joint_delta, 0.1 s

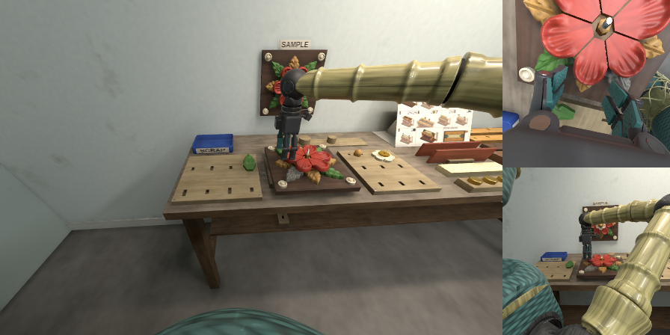R joints 122 20 72 96 -61 -83 -43, 704 64 69, 0 -1 -100, -93 -36 0, 73. Torso joints 414. Camera 133 25 405, 76 24 -60, 30 -96 0

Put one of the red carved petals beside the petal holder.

R500500500499500500499495
